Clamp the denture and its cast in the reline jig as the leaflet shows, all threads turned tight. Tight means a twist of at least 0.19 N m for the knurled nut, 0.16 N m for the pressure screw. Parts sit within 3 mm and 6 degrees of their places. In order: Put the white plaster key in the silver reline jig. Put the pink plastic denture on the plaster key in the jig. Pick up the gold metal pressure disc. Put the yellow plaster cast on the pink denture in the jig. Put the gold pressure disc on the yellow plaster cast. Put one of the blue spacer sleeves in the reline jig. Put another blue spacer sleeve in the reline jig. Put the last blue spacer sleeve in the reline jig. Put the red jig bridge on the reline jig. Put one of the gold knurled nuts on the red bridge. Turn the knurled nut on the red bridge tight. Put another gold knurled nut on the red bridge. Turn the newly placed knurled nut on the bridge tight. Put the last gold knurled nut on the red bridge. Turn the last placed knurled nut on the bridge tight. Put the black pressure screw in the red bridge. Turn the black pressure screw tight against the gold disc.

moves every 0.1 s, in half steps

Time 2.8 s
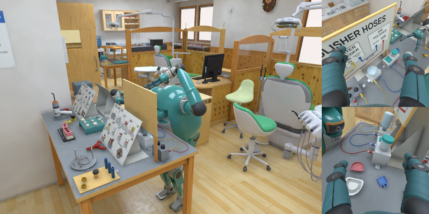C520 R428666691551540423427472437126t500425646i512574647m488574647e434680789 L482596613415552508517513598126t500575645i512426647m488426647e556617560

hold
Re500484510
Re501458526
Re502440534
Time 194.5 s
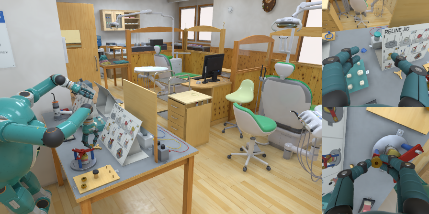C520 R392674557500600500440500420015t500484645i512517646m488516646e372623486 L373622647580557516523495403073t500546645i512455647m488456647e287604700

R500508498
R498512498
R500500500
hold
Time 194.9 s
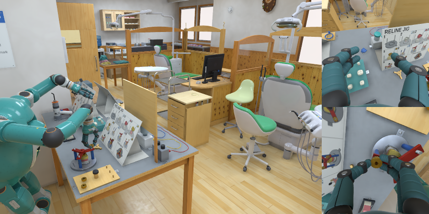C520 R391674557500600500440500420015t500484645i512517646m488516646e372623486 L373622647580557516524495403073t500546645i512455647m488456647e287604700

hold
hold
hold
hold
hold
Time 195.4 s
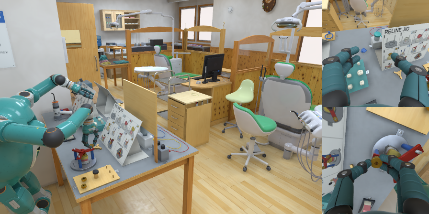C520 R392674557500600500440500420015t500484645i512517646m488516646e372623486 L373622647580557516523495403073t500546645i512455647m488456647e287604700

R500504498
R500508498
R500512498 L500500500
R500500500
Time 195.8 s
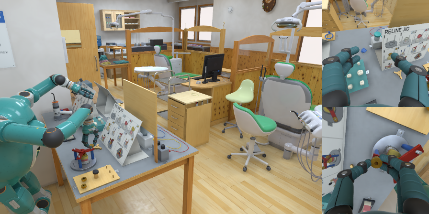C520 R392674557500600500440500420015t500484645i512517646m488516645e372623486 L373622647580557516524495403073t500546645i512455647m488456647e287604700

hold
hold
hold
hold
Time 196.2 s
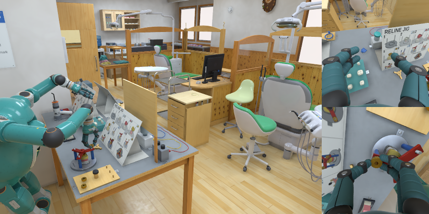C520 R392674557500600500440500420015t500484645i512517646m488516646e372623486 L373622647580557516523495403073t500546645i512455647m488456647e287604700

hold
hold
R500504498
R500508498
R500512498
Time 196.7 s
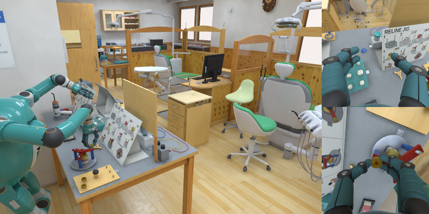C520 R392674557500600500440500420015t500484645i512517646m488516646e372623486 L373622647580557516524495403073t500546645i512455647m488456647e287604700

R500500500
hold
hold
hold
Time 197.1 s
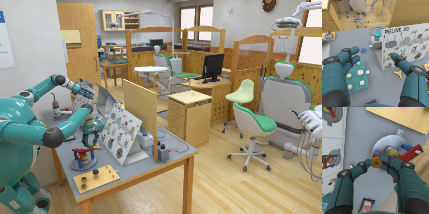C520 R392674557500600500440500420015t500484645i512517646m488516646e372623486 L373622647580557516523495403073t500546645i512455647m488456647e287604700

hold
hold
hold
R500504500
R500508500 L500500500
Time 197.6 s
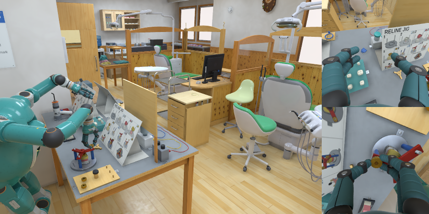C520 R392674557500600500440500420015t500484645i512517646m488516646e372623486 L373622647580557516523495403073t500546645i512455647m488456647e287604700

R500512500
R500500500
Rt500513495i500491498m500492498
hold
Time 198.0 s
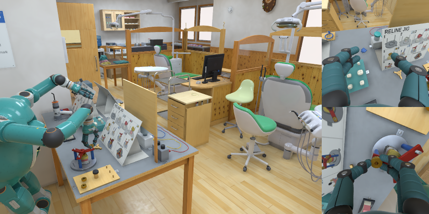C520 R392674557500600500440500420015t500484645i512517646m488516646e372623486 L373622647580557516524495403073t500546645i512455647m488456647e287604700

hold
hold
hold
hold
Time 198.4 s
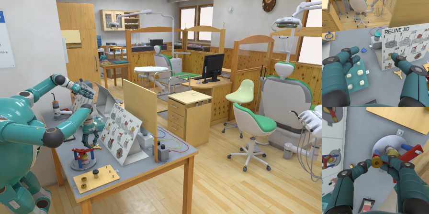C520 R392674557500600500440500420015t500484645i512518646m488517646e372623486 L373622647580557516523495403073t500546645i512455647m488456647e287604700

R500504500
R500508500
R500512500
R498516500
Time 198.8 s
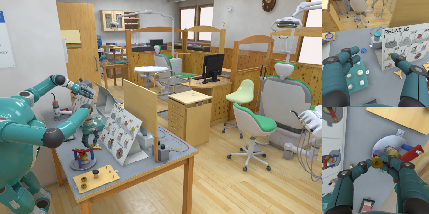C520 R392675557500600500439500420015t500484645i512518646m488517646e372623486 L373622647580557516524495403073t500546645i512455647m488456647e287604700

R500500500
hold
hold
Ri500489496
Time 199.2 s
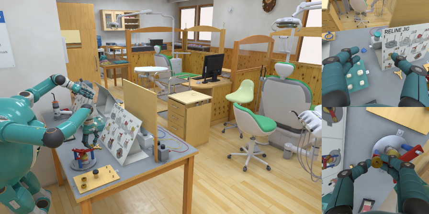C520 R392674557500600500440500420015t500484645i512518647m488517646e372623486 L373622647580557516523495403073t500546645i512455647m488456647e287604700

hold
R500500500
R500502500
R498504500 L500500500
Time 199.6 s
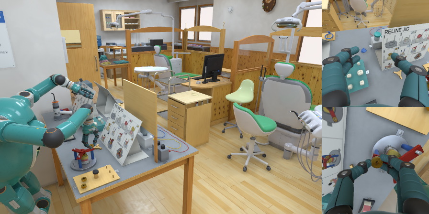C520 R392674557500600500440500420015t500484645i512518646m488517646e372623486 L373622647580557516523495403073t500546645i512455647m488456647e287604700

R498508500
R500512500
R500500500
hold
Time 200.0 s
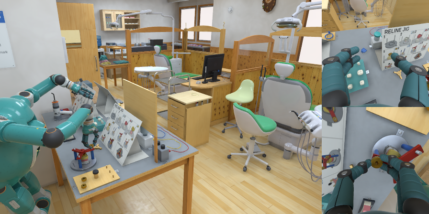C520 R391674557500600500440500420015t500484645i512518646m488517646e372623486 L373622647580557516524495403073t500546645i512455647m488456647e287604700

hold
hold
hold
hold
hold
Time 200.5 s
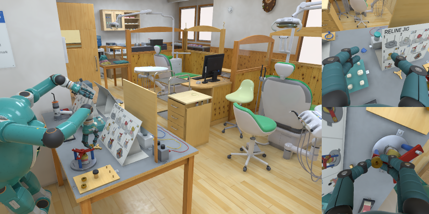C520 R392674557500600500440500420015t500484645i512518646m488517646e372623486 L373622647580557516523495403073t500546645i512455647m488456647e287604700

R500504500 L500500500
R500508500
R500510500
R500500500
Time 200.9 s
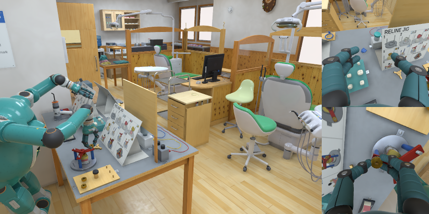C520 R391675557500600500440500420015t500484645i512518646m488517646e372623486 L373622647580557516524495403073t500546645i512455647m488456647e287604700

hold
hold
hold
hold
hold
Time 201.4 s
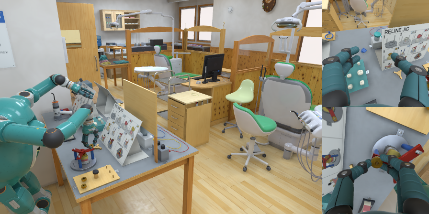C520 R391675557500600500440500420015t500484645i512518646m488517646e372623486 L373622647580557516523495403073t500546645i512455647m488456647e287604700

R502500498500518500500
R502500498502542500500
R500500498502570500500
R500500498502592500500
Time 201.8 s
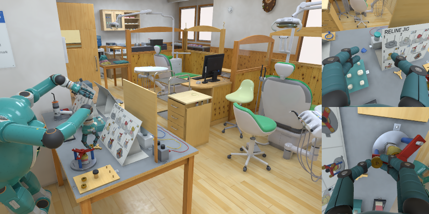C520 R391675557500600500419500442015t500484645i512518646m488517646e372624485 L373622647580557516523495403073t500546645i512455647m488456647e287604700

R500500498502602500500
R497502496502604500500 L500500500
R497502496502604500500e500496498
R498500498500604502500
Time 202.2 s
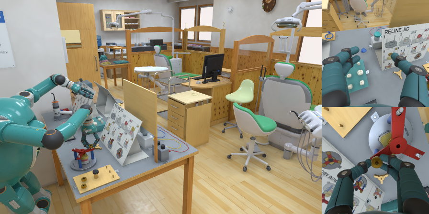C520 R391675556500600500401500515015t500484645i512518646m488517646e372624485 L373622647580557516523495403073t500546645i512455647m488456647e287604700

R498500498502602502500
R496500499502604500500
R496500499502604500500
R496502499502602500500e500498498
